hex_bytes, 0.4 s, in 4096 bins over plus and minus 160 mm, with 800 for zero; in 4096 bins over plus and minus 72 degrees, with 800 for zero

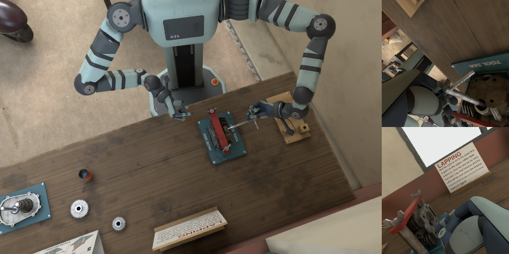R -28 1234 456, 97 17 -16, -16 1 -99, 0, tips 17 37 67, 15 40 104, 5 37 62, -8 34 55. L 194 1197 422, -91 29 -31, 6 -62 -78, 0, tips 12 -49 99, 18 -37 103, 4 -29 98, -9 -37 47. Base. Camera 1335, -2 95 31, 100 2 0

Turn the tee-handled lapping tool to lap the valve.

7FE808807800800800FFF8008008008008008008008008008008008007AE8207FE8067FF6F8FFF80A80080C800800800800800800800800800800800800
